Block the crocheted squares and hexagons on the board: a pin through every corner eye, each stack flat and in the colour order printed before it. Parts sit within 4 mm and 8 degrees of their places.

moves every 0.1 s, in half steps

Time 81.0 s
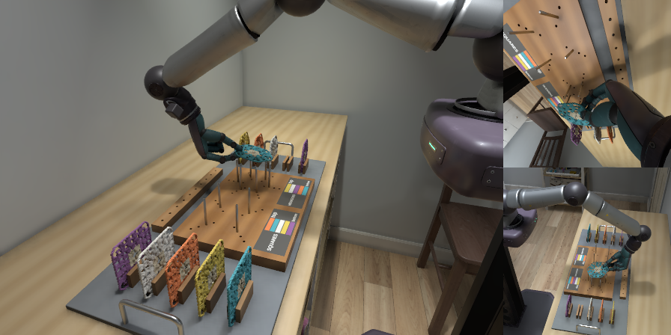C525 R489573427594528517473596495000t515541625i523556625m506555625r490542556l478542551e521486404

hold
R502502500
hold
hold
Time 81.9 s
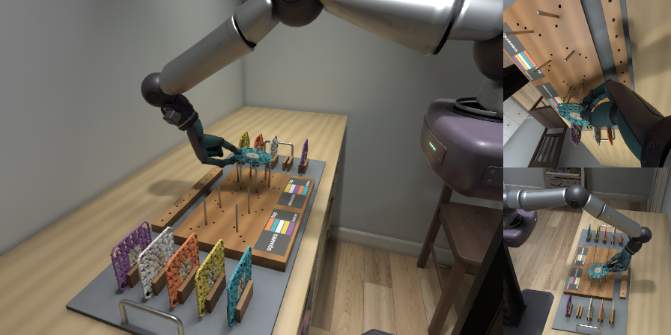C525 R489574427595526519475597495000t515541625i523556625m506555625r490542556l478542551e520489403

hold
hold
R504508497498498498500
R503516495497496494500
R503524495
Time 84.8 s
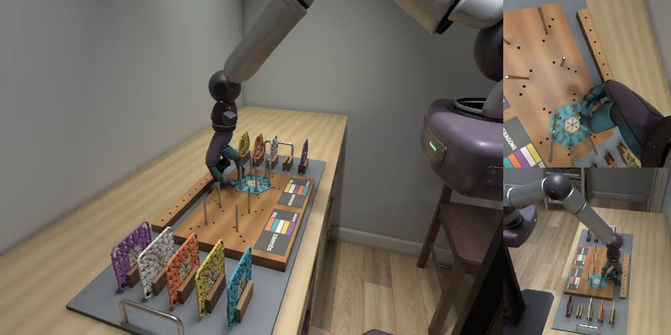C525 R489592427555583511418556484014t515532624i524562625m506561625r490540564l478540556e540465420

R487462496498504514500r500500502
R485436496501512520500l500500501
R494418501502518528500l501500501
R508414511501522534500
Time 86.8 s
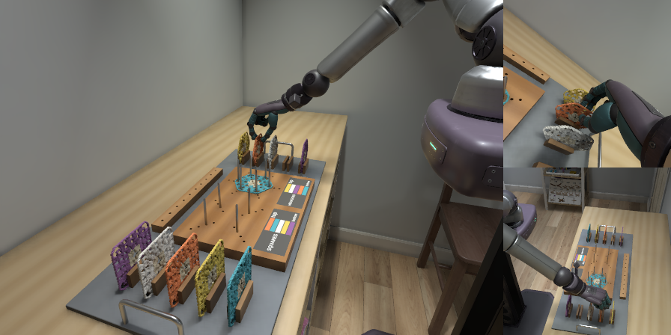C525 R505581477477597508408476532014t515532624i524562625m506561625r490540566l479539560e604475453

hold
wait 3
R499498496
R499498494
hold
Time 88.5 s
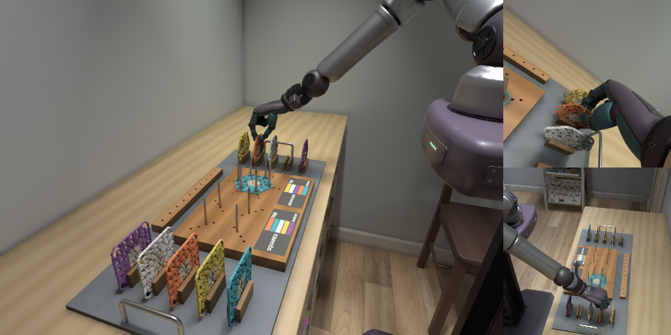C525 R505581476477597508408476532004t515536624i524555625m506554626r490540566l479539560e604474453

Rt500503499i499499499m500498498
Rt501510497i499497498m500496497r500500498l500501498
Rt502516494i498494497m499493496r500500497l501500497
Rt502516494m499492496r500500497l501501497
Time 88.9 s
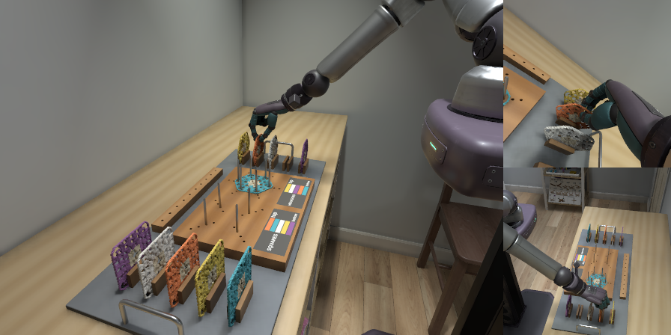C525 R505581476477597508408476532001t515538624i524554625m506553625r490540564l479539558e604474453

R502486498t502516494i498492497m499491496r500500497l501501497
R502466498r500500497
R502440498r500500497l500500498
R502420498r500500497l500500498
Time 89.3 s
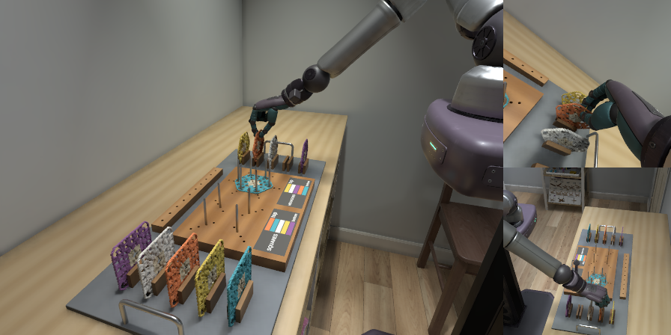C525 R505577476477597508408476532000t515538624i523553625m506553625r490540561l479540555e604471451

R502400498
R500382498t501515494r500501497l500501498
R498390488499498494500
R492420475499494480500
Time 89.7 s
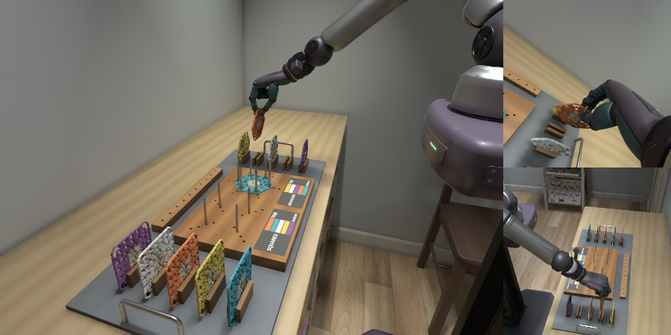C525 R505557476478597508408477532000t515538624i523553625m506553625r490541557l479541552e607458444

R485458460497492468500r499501499l500501499
R480490453498490460500
R480510451497488456500
R482516450499488454500r500501499
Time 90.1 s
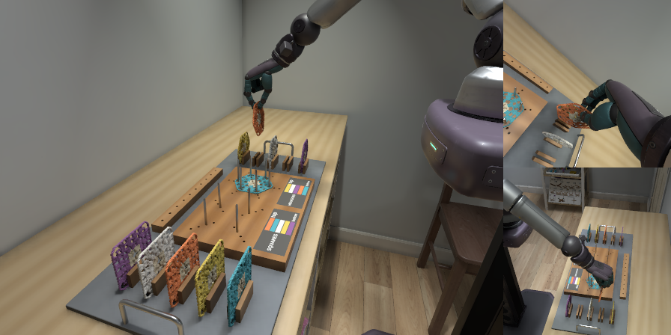C525 R502553468500600505403498526000t515538624i523553625m506553625r490542557l478542551e592446434

R482518450499488454500
R482518448499488454500
R482520448499488454500
R482522448497488456500
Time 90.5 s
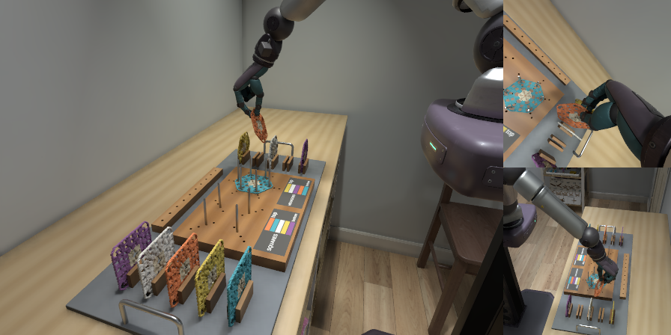C525 R500557460528596505405526519000t515538624i523553625m506553625r490543556l478542551e575443427

R482522448497488456500
R482522450497488456500
R482522448499488454500
R484524448499488454500
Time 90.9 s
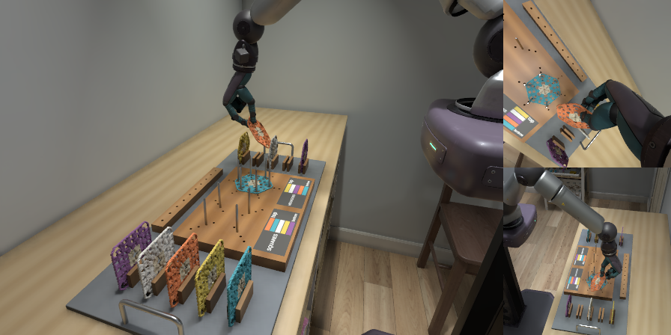C525 R498560452549587505413549512000t515538624i523553625m506553625r490543556l478542551e560448424

R484524448499488454500
R484524448497488456500e421560484
R484526448497488456500e421568484
R484526448497488456500
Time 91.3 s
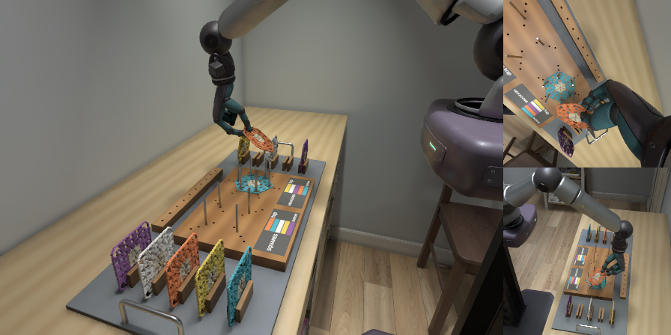C525 R495565442573567509432573504000t515538624i523553625m506553625r490543556l478542551e545458421

R484526448497488454500
R486526448497488454500
R486526448499488456500
R488526449499488456500
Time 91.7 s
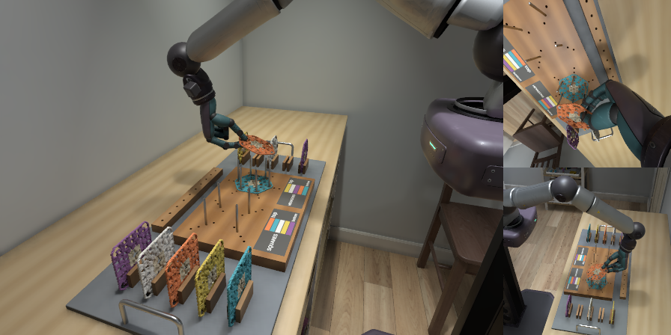C525 R492569433589545514455589498000t515538624i523553625m506553625r490543556l478542551e531473415

R489528457498490462500
R493532469498492472500i499493498
R497528482499496484500
R501516492
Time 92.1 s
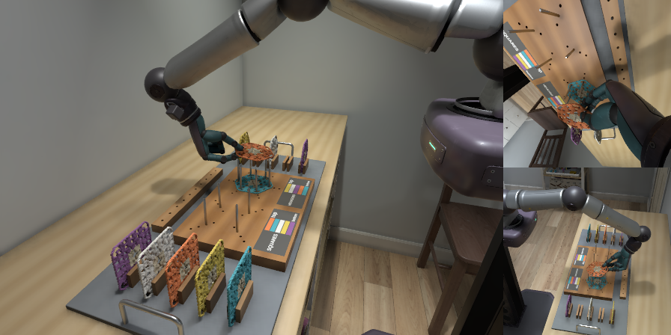C525 R490573427595527518473596495000t515538624i524553625m506553625r490543556l478542551e523487409

hold
R504500499
hold
hold
R500510502493502505500
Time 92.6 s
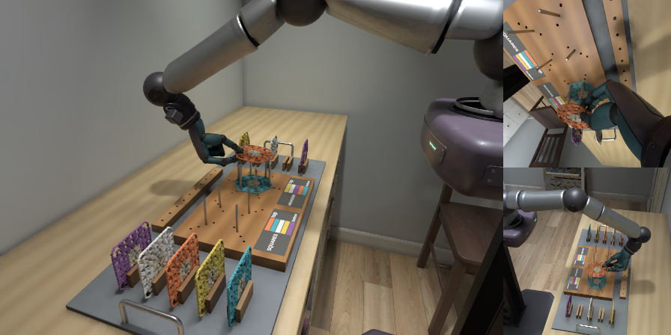C525 R490574426595526518474597495000t515538624i524553625m506553625r490543556l478542551e523488408

R501520504489502508500
R501528504489502508500
R503528504
R502528500
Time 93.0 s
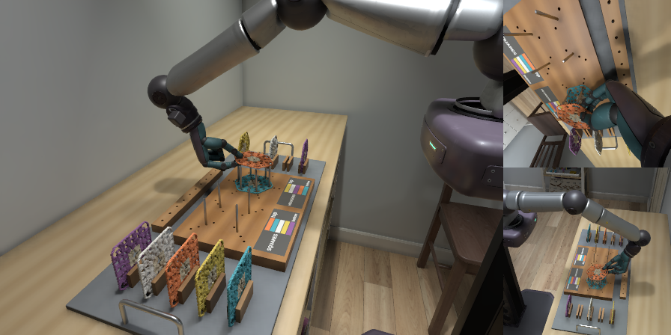C525 R490579427594531515471595490000t515538624i524553625m506553625r490543556l478542551e523490411

R502528500
R504530499499500506500
R504530499498500514500
R506530499497500519500
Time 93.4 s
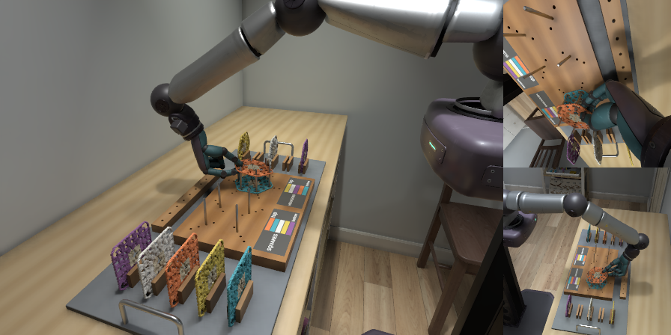C525 R490584427593534515467594490000t515538624i524553625m506553625r490543556l478542551e523492411

R504526499497498519500
R504518501
R502508500499500506500
hold
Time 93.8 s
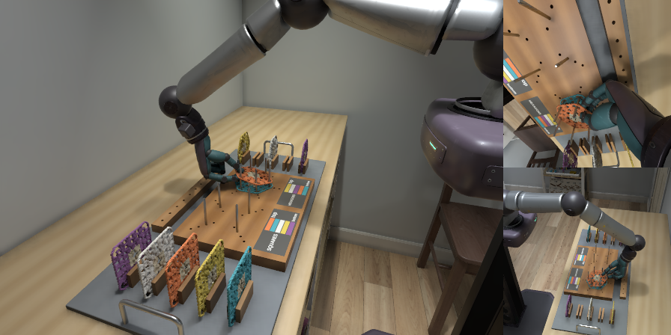C525 R490588427590541516460591488000t515538624i524553625m506553625r490543556l478542551e525490413

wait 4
R504500501
hold
hold
R502498502
hold
Rt500515495i498493497
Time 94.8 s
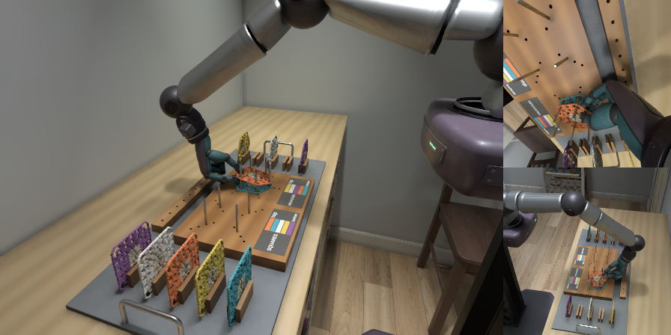C525 R490589427590542515460591489000t515538624i524553625m506553625r490543556l478542551e525489414

hold
R504498501497500509500t500508498i499497499m500496498
R508498501496500525500t501500500i501500500m500501500
R509500503496500537500t501498499i501503500m500502500e545434539
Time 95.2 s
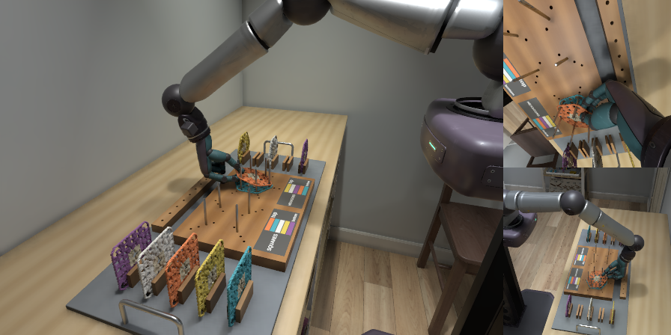C525 R490589427587547515455588488002t515537624i524553625m506553626r490543556l478542551e527486415

R508502501495500543500t500497499i500504500m500504500
R498504498493500546500t500495500i500508500m500508500r500499502l500499501
R481504495493502548500t500495501i500506500r500497503l500500503
R481504495493502548500t500499501m500504500r500498506l500499504
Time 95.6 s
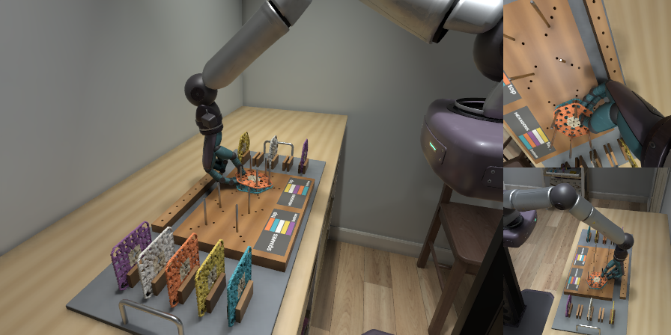C525 R490590427574566513435575485012t515533624i524560625m506559625r490542557l478541552e535475422

R498506498493502546500r500499504
R514504502494500539500r500500503l501497504
R521502503496500527500r500500502l501498503
R508490501499502516500r500500502l501499503
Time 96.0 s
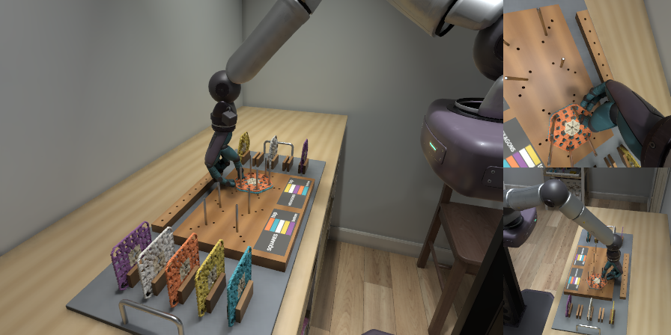C525 R489592427553584510417554484014t515532625i524562625m506562625r490540563l479539557e544468427

R489474498500504510500r500500502
R483450495500508514500r500500502
R489426498502514522500r500500502l500500501
R505414503501520532500
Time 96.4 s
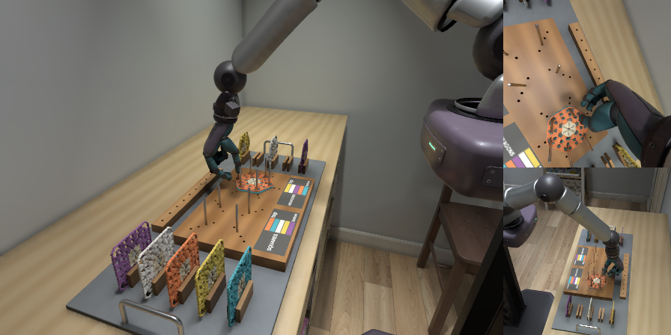C525 R486585426545589508412546488014t515532625i524562625m506562625r490540565l479539559e548461426

R520416511500522536500
R543434526496522537500
R570458547492522538500
R594480568490524536500
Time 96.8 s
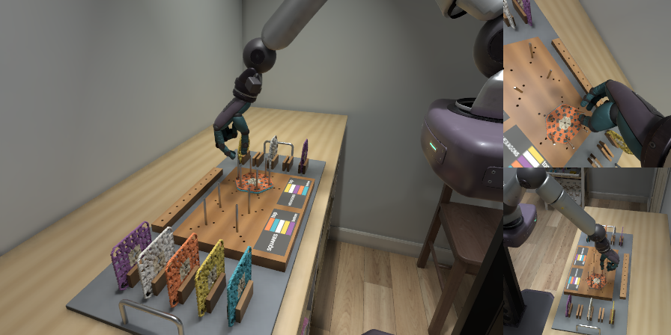C525 R490574429527596503404527498014t515532625i524562625m506562625r490540566l479539560e563449427

R607492576491522534500
R612496577495522531500
R611498575499522531500
R611498575505522530500
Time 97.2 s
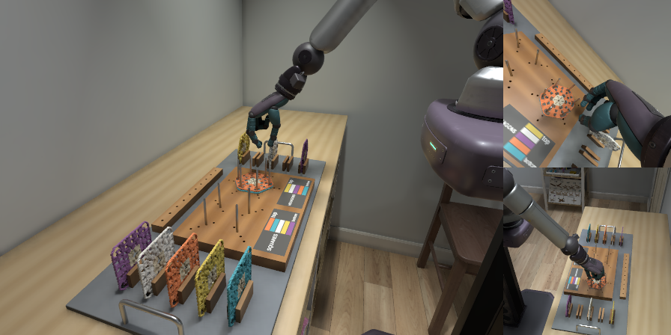C525 R508572442506600497401507511014t515532625i524562625m506562625r490540566l479539560e590450438

R611498573510522527500
R611498573512522526500
R611498571512520526500
R600508565510518525500
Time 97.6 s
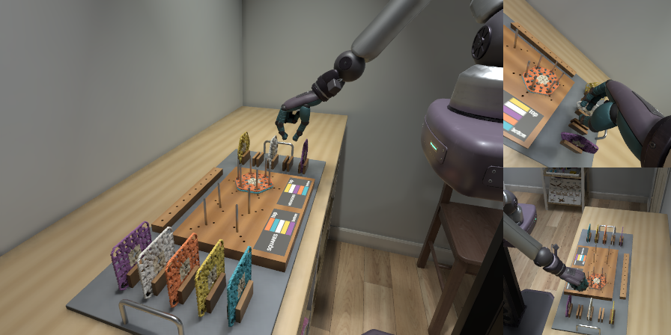C525 R529572457487599504404486526014t515532625i524562625m506562625r490540566l479539560e618456441

R581524552505514521500
R554540534502510514500
R529548518501506508500
R511542504
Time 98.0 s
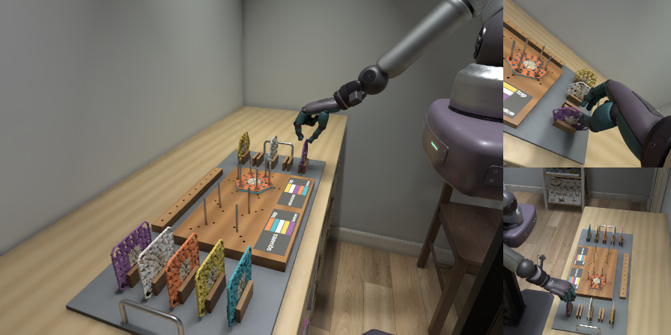C525 R540576464478597508408476531014t515532625i524562625m506562625r490540566l479539560e638470442

R502526500
R500510500500500500500
R500502498
hold
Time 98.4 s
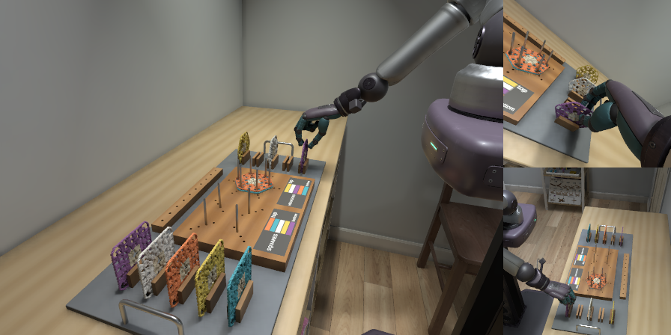C525 R541581465477597508408475532014t515532625i524562625m506562625r490540566l479539560e638473443

hold
hold
hold
R499498496e492494501
R497498496e492494501
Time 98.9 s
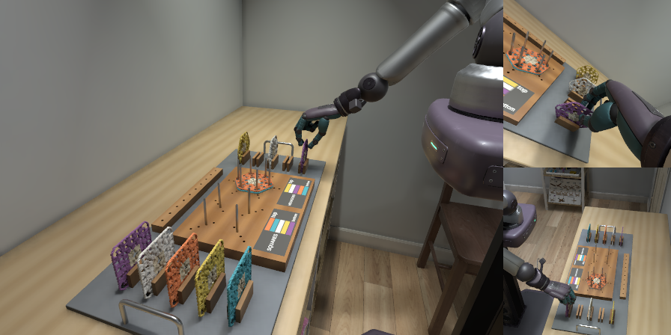C525 R541581464477597508408476532014t515532625i524562625m506562625r490540566l479539560e637473443

Re494496501
hold
hold
Rt500506500i500495500m500495500
hold
